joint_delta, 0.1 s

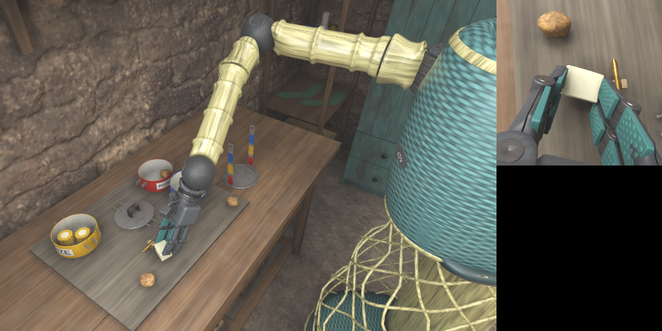R joints 93 26 61 103 61 42 54, 763 62 61, 36 31 -88, 64 -77 -1, 38. Torso joints 753. Base. Camera 534 633 824, 2 -77 -63, -100 -6 4

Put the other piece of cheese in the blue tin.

R529522502525524513500499 B500500500
